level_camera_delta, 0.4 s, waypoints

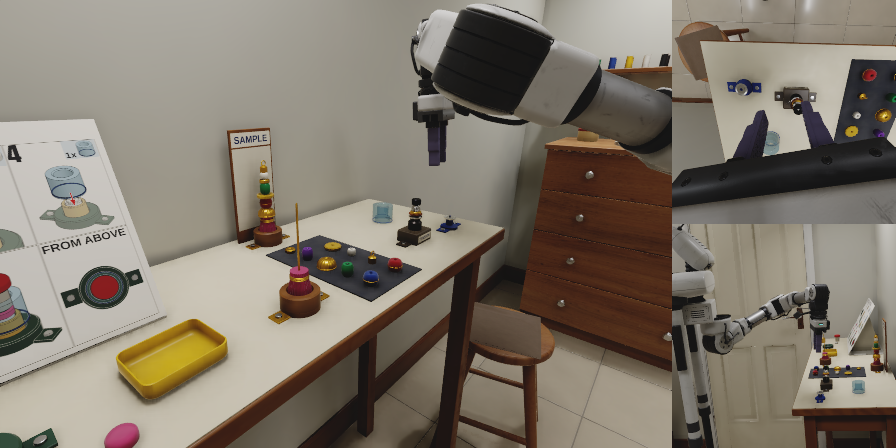R 206 114 748, 8 100 -5, -47 -1 -88, 42. Camera 291, 0 32 95, 100 0 0

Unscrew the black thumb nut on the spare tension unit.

R455526495509561507500
